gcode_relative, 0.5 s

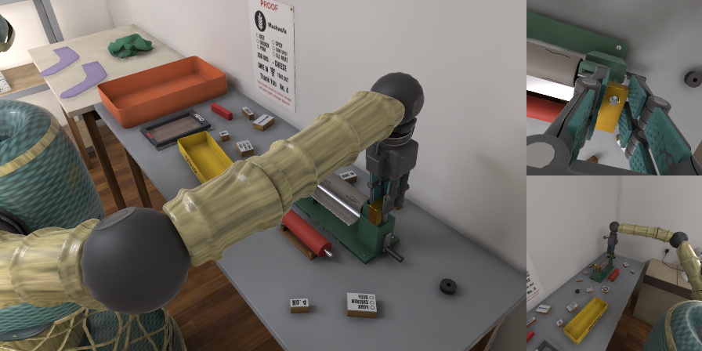R 868 -34 162, 6 7 -100, 62 -78 -1, 22. Camera 692 -680 722, -9 79 -61, 100 6 -6

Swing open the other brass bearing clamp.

G91 G1 X-0.7 Y-0.4 Z-2.5 A1.0 B-1.3 C0.2 S12.0
